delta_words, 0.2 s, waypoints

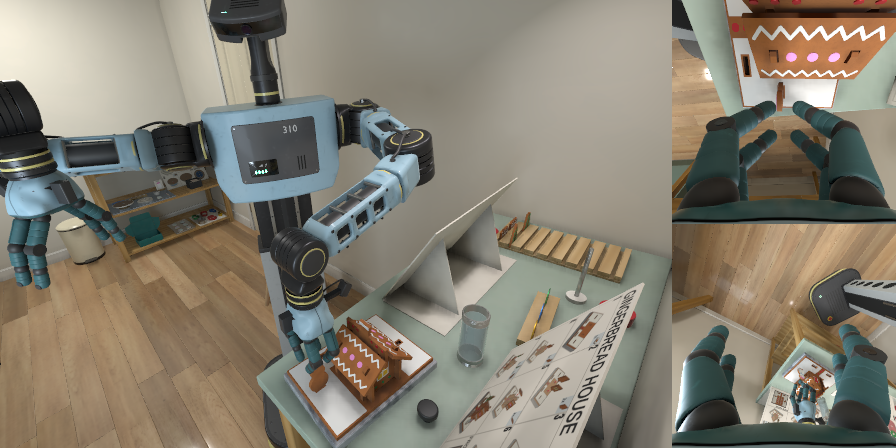R -438 244 439, 0 100 0, 27 0 96, 112, tips 19 -66 131, 19 66 131, -19 66 131, -19 -66 131. L -79 475 415, -2 100 2, 60 3 -80, 16, tips 19 16 131, 19 -16 131, -19 -16 131, -19 15 131. Base. Camera 606, -4 45 89, 100 8 0

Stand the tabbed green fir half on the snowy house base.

R right 0 tipaway 0t500500500i500500500 L right 55 up 48 away 12 tipaway 0 open 1i500500500m500500500r500500500 B500500500
